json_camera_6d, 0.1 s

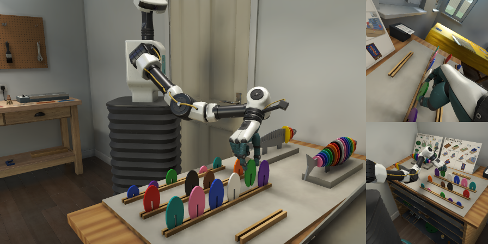R 209 131 886, 13 99 3, -77 12 -62, 25, tips 15 18 124, 15 74 125, 6 44 67, -10 40 60, -21 40 54. Base. Camera 439, -1 -98 -22
{"arm": {"position": [0.209, 0.131, 0.886], "rotation": [0.620, -0.060, -0.782, -0.773, 0.125, -0.622], "gripper": 0.025, "thumb": [0.015, 0.018, 0.124], "index": [0.015, 0.074, 0.125], "middle": [0.006, 0.044, 0.067], "ring": [-0.010, 0.040, 0.060], "little": [-0.021, 0.040, 0.054]}, "base": [0.000, 0.000, 0.000]}

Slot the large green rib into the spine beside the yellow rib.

{"arm": {"position": [0.218, 0.079, 0.890], "rotation": [0.663, -0.067, -0.746, -0.735, 0.134, -0.665], "gripper": 0.011, "thumb": [0.016, 0.030, 0.122], "index": [0.016, 0.062, 0.123], "middle": [0.006, 0.044, 0.066], "ring": [-0.010, 0.041, 0.058], "little": [-0.021, 0.040, 0.053]}, "base": [0.000, 0.000, 0.000]}
